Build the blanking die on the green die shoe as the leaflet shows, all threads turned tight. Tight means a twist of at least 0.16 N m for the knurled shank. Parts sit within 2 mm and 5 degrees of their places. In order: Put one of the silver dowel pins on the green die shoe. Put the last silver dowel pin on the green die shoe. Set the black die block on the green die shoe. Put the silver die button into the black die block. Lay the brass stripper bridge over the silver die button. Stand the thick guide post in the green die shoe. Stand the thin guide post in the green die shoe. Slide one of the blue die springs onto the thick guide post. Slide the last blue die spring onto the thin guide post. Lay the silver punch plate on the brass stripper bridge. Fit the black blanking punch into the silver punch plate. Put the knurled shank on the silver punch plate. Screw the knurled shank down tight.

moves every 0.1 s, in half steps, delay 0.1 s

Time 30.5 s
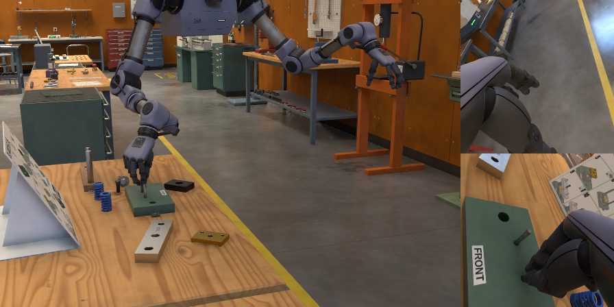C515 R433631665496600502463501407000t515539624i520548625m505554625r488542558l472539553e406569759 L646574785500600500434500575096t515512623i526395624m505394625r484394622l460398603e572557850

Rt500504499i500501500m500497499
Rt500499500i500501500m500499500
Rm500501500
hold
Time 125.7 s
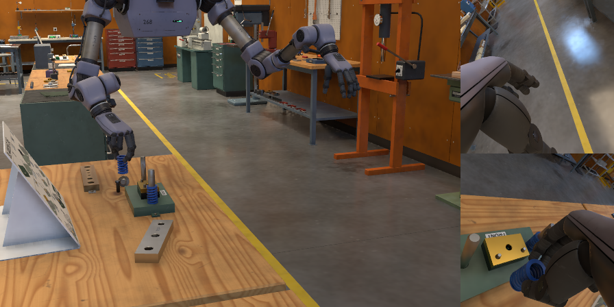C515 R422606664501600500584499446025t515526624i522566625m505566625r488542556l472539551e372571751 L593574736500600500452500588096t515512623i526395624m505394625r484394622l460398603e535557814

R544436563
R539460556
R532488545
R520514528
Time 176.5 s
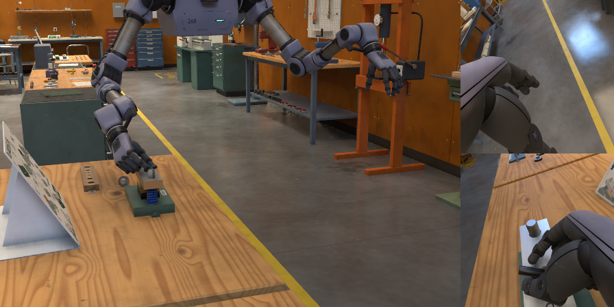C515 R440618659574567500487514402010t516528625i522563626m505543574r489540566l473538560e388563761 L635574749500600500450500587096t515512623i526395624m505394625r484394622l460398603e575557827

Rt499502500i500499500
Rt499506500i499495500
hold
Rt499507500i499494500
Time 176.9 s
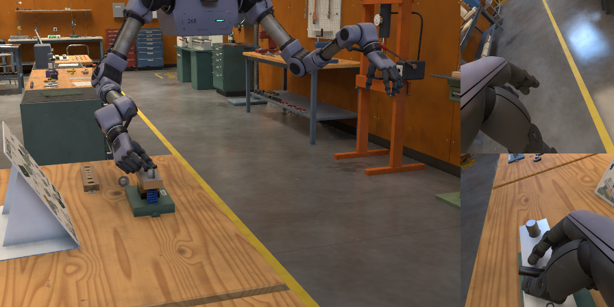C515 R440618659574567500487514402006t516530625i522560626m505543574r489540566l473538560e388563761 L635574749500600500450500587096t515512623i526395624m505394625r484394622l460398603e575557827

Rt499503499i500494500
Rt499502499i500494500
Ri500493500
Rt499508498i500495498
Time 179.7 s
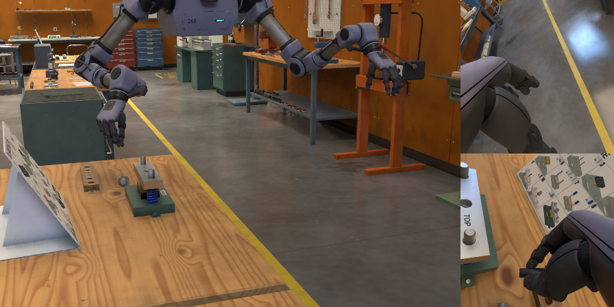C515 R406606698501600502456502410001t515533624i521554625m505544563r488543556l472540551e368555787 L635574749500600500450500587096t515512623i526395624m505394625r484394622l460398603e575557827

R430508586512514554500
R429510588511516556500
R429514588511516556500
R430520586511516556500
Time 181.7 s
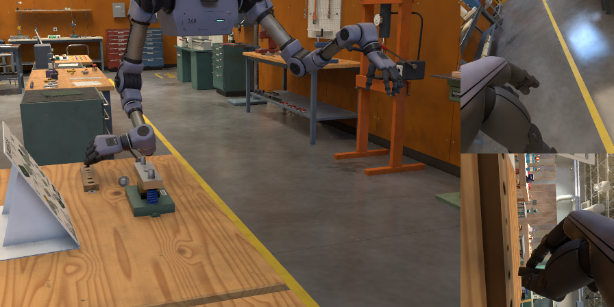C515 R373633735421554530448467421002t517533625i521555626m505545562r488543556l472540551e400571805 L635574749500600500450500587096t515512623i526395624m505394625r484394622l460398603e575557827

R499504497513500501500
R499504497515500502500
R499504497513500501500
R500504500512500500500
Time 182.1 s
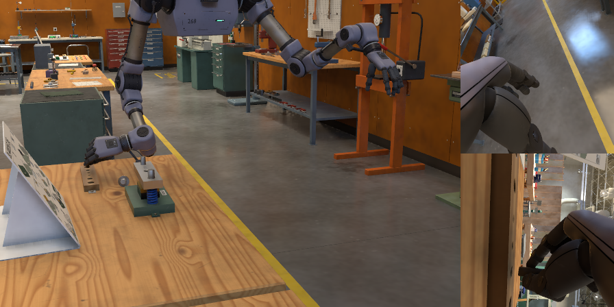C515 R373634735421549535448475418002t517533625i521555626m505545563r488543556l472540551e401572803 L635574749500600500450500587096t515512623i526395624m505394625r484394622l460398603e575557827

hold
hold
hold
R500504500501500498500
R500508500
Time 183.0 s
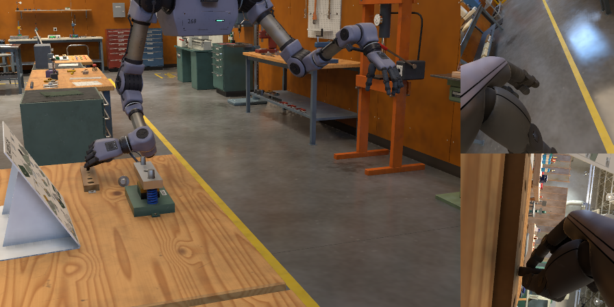C515 R373636735421549537448478417002t517533625i521555626m505545563r488543556l472540551e401572802 L635574749500600500450500587096t515512623i526395624m505394625r484394622l460398603e575557827

R501508498
R500508500
R502508501t503510498i499489496
R502508501t504512497i499487494
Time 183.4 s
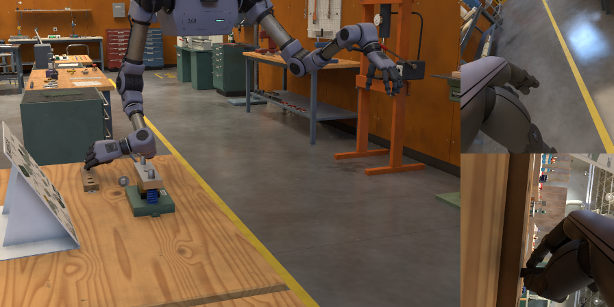C515 R373637735421549537448478418001t515534624i521555626m505545563r488543556l472540551e402572801 L635574749500600500450500587096t515512623i526395624m505394625r484394622l460398603e575557827

Rt505513496i499484493
Rt503512497i499487495
Rt502510498i499489496
Rt502509498i499490496
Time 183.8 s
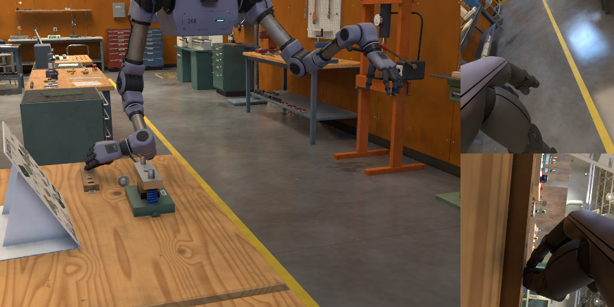C515 R373638735421549537448478417001t516534625i521555626m505545563r488543556l472540551e402572801 L635574749500600500450500587096t515512623i526395624m505394625r484394622l460398603e575557827

Rt502507498i499492497
Rt501502499i500497499
Rt500499500i500500499
Ri500501500
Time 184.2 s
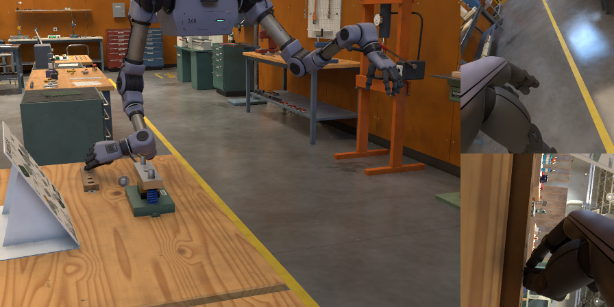C515 R373638735421549537448478417003t516533625i521556626m505545563r488543556l472540551e402572801 L635574749500600500450500587096t515512623i526395624m505394625r484394622l460398603e575557827

Rt500499500
Rt501499500i500501500
Rt501496500i500502500
Rt501492500i501508500m500499503r500499503l500499502
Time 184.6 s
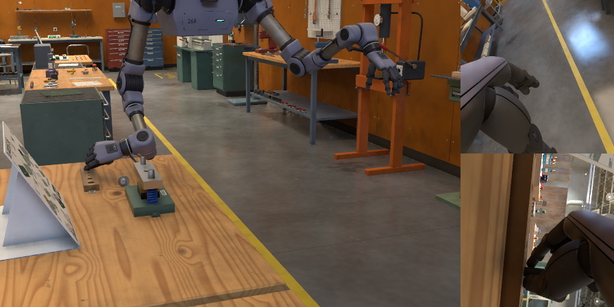C515 R373638735421549537448478417005t516532625i521558626m505545563r488543556l472540551e402572801 L635574749500600500450500587096t515512623i526395624m505394625r484394622l460398603e575557827

Rt500488500i501510500m500498507r500498506l501498505
Rt500488500m500498508r500497507l501498506
Rt500490500m500500506r500499505l500499505
Rm500500504r500500504l500500504
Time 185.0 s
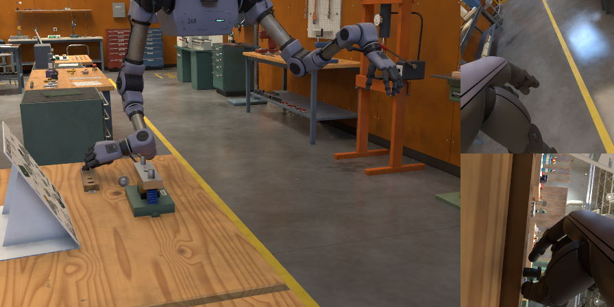C515 R373638735421549537448478417018t514522624i522568626m505543571r489540563l473538557e402572801 L635574749500600500450500587096t515512623i526395624m505394625r484394622l460398603e575557827

Rt501495500
Rm500500502r500500502
R502498501t502497500
R513492494t502498501
R525482489t502500501
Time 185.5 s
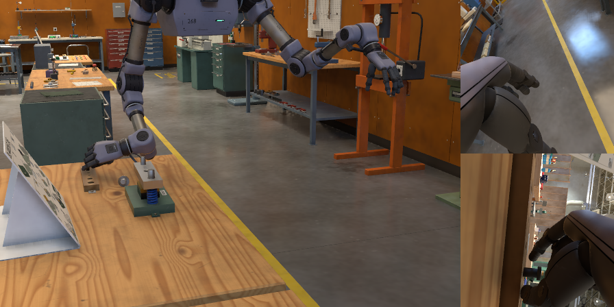C515 R373637735421549537448478417022t515519624i522568626m505544574r489540566l473538559e403573801 L635574749500600500450500587096t515512623i526395624m505394625r484394622l460398603e575557827

R531474484500500500500t500504501
R526470488t499506500
R516478493t499506500
hold
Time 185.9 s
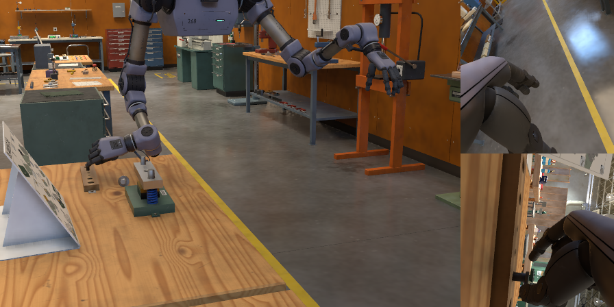C515 R379632732421549537448478417018t515523625i522568626m505544574r489540566l473538559e405573801 L635574749500600500450500587096t515512623i526395624m505394625r484394622l460398603e575557827

hold
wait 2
Rt500496500i500505501m500500504
Rt500485502i502517502m500502521
Rt500472501i503530500m500522542
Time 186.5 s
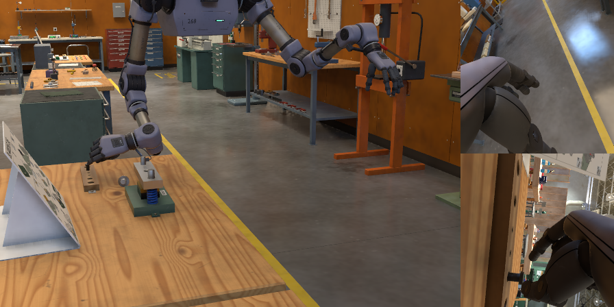C515 R379632732421549537448478417019t515523625i523571627m505543577r489540566l473538559e405573801 L635574749500600500450500587096t515512623i526395624m505394625r484394622l460398603e575557827

Rt500469498i503529498m500555544
Rt500477496m500553527
Ri501509497m500535508
Rm500517500
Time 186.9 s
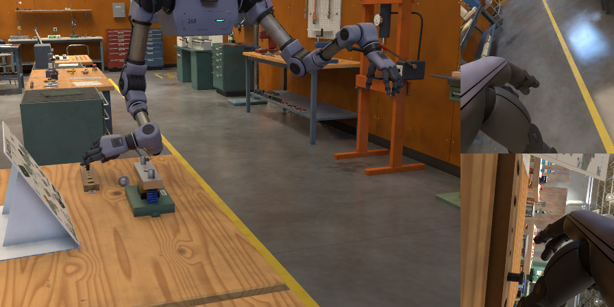C515 R379632732421549537448478417094t515490624i526603625m505595626r489540566l473538559e405573801 L635574749500600500450500587096t515512623i526395624m505394625r484394622l460398603e575557827

Ri500502499
Ri500501500
hold
R500500500498502499500t500508502i499492502m500498500
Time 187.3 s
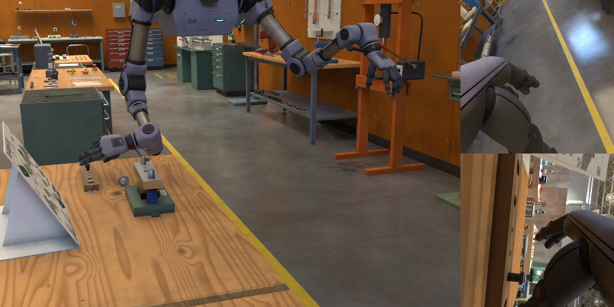C515 R379632732421549537448478417096t515488623i526606624m505606626r489540566l473538559e405573801 L635574749500600500450500587096t515512623i526395624m505394625r484394622l460398603e575557827

R497496501492506493500t500512502i499488502m500494500
R493492500483514485500t500513501i499487500m500491499
R489486503478520478500t500512500i499490500m500489500
R488484504472526474500t500510500i499491500m500489500
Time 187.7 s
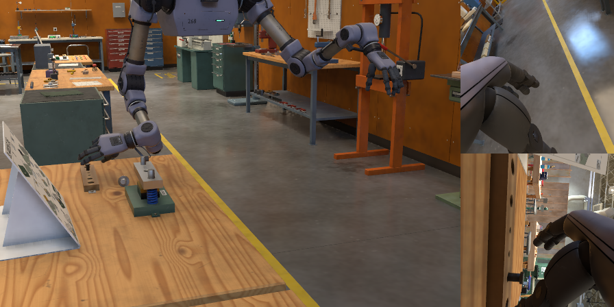C515 R378631732427557538441476423080t515501625i525592626m505599625r489540566l473538559e401572802 L635574749500600500450500587096t515512623i526395624m505394625r484394622l460398603e575557827

R485480505466530468500t500510500i499491500m500489500
R483480506462532466500t500510500i499490500m500489500
R481478508461532465500t500511500i499490500m500490500
R481480508462534463500t500510500i499490500m500489500
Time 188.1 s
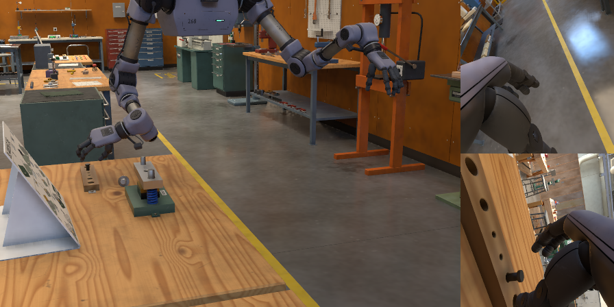C515 R376628733451581533421476443054t515513625i523580626m505584625r489540566l473538559e389567804 L635574749500600500450500587096t515512623i526395624m505394625r484394622l460398603e575557827

R483482509462534463500t500508500i499495500m500489500
R481482508462534466500t500502500i500495500m500495500
R483484509467530469500t500503500m500495500
R486488508471526471500t500503499i500496499m500498499
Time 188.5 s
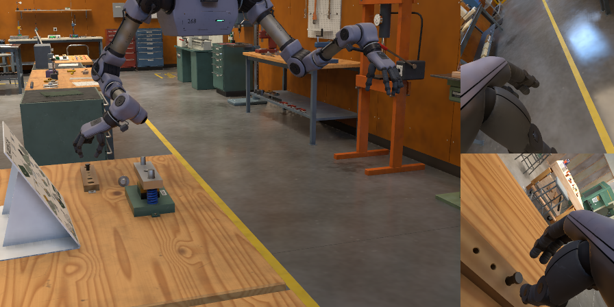C515 R373625735480597517406486470037t515521625i523572626m505574625r489540566l473538559e371555805 L635574749500600500450500587096t515512623i526395624m505394625r484394622l460398603e575557827

R489496507475522476500t500500499i500499500m500499500
R491504507481518481500t500501500m500499500
R495510504487512487500i500501500
R497512501492506493500
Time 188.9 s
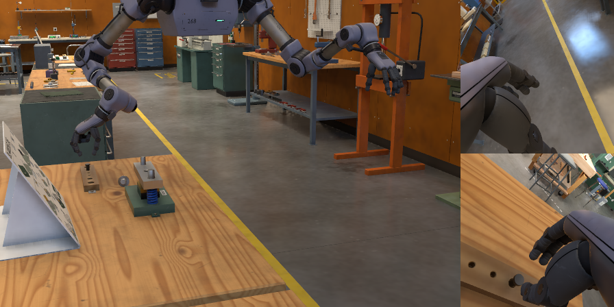C515 R372625735497600502401498485033t515523624i523570626m505571625r489540566l473538559e361545804 L635574749500600500450500587096t515512623i526395624m505394625r484394622l460398603e575557827

Rm500499500
hold
hold
R500514500501500498500i500499500
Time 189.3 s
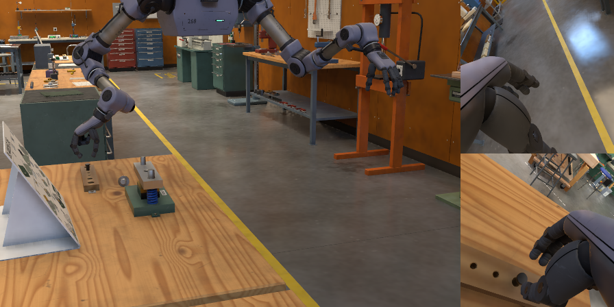C515 R372626735499600500401499487032t515524624i523570625m505570625r489540566l473538559e361545805 L635574749500600500450500587096t515512623i526395624m505394625r484394622l460398603e575557827

R503528499t500504500i500498500m500499500
R503534499t500508498i500496499m500497499r500500498l500500498
R500532500t500501500i500498500m500498500r500499500l500499500
R500526500r500500501
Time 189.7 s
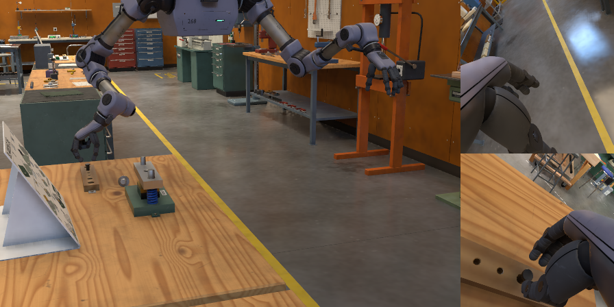C515 R372632735500600501401500487024t515529624i522568625m505568625r489540565l473538558e366550806 L635574749500600500450500587096t515512623i526395624m505394625r484394622l460398603e575557827

R500518500r500500501l500500501
R500510500
hold
hold
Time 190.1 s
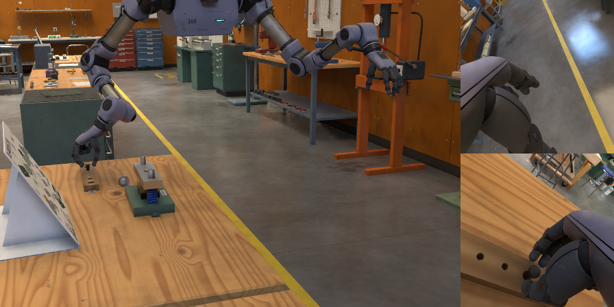C515 R372635735500600500401500487027t515526624i522568625m505568625r489540566l473538559e368552807 L635574749500600500450500587096t515512623i526395624m505394625r484394622l460398603e575557827

Rt500502500i500499500m500499500
Rt500505500i500495500m500495500
Rt500505500
Rt500505500i500495500m500495500
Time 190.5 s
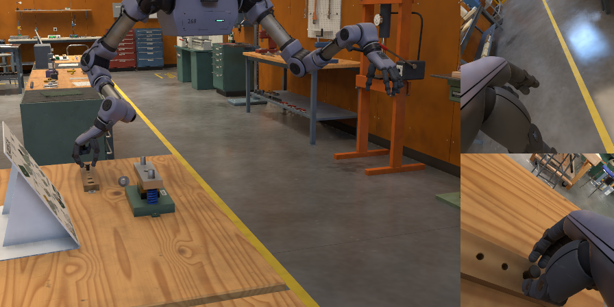C515 R372635735500600500401500487019t515530624i522564625m505564625r489540566l473538559e368552807 L635574749500600500450500587096t515512623i526395624m505394625r484394622l460398603e575557827

Rt500504500i500495500m500495500
Rt500504500i500495500m500495500
Rt500504500i500495500m500495500
Rt500502499i500499499m500499499
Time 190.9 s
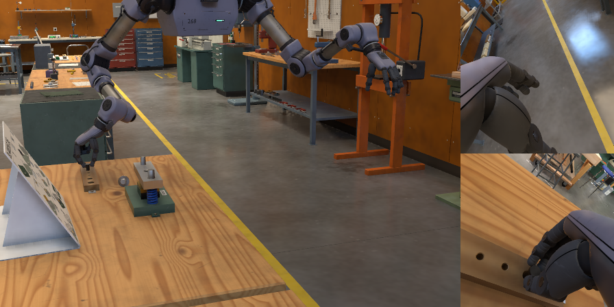C515 R372635735500600500401500487012t515532625i522559626m505560626r489540566l473538559e368552807 L635574749500600500450500587096t515512623i526395624m505394625r484394622l460398603e575557827

Rt501507498i500498499m500498499r500500499l500500499
Rt501511496i500496498m500497498r500500497l500500497
R500498500t501512496i500495498m500495498
R500488500i499494498m500494498r500500497l500500498
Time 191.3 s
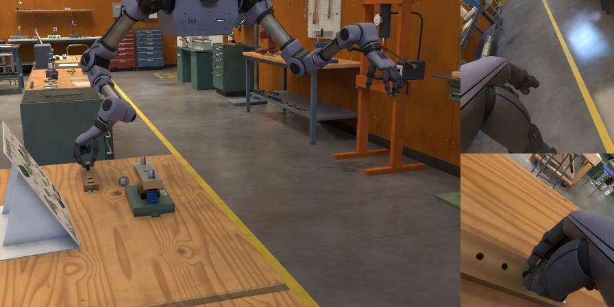C515 R372635735500600500401500487010t515535624i522559625m505560625r489540564l473538557e368552807 L635574749500600500450500587096t515512623i526395624m505394625r484394622l460398603e575557827

R500478500t501510497r500500497l500500498
R501468498l500500498
R500462500m500494497r500500497l500500498
R500460500
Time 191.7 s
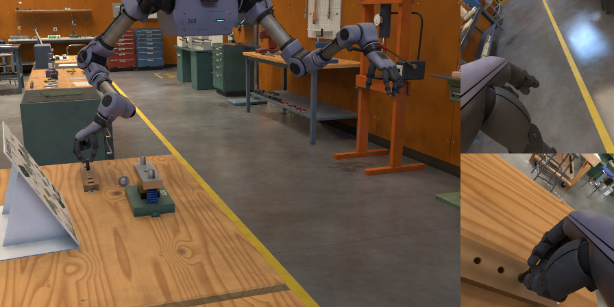C515 R372629735500600500401500487010t515534624i522559625m505560625r489540560l473538555e363547806 L635574749500600500450500587096t515512623i526395624m505394625r484394622l460398603e575557827

R498466499r500501497l500501498
R501480498
hold
Rr500501498l500501498
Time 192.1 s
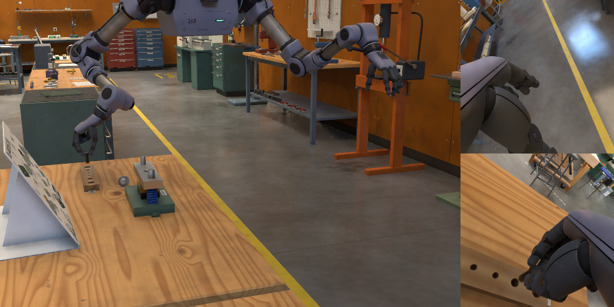C515 R372624735500600500401500487010t515534624i522559625m505559625r488541558l473539553e359543804 L635574749500600500450500587096t515512623i526395624m505394625r484394622l460398603e575557827

hold
R501500498
R514494485500498500500
R527488467500496500500
R545482448500492500500
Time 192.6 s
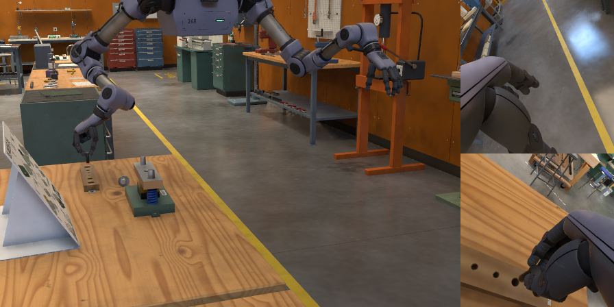C515 R374624733500600500401500486010t515534624i522559625m505559625r488542556l472539551e361546802 L635574749500600500450500587096t515512623i526395624m505394625r484394622l460398603e575557827

R556478433500492500500
R567474423500490500500
R571472417499490502500
R572472415499488502500
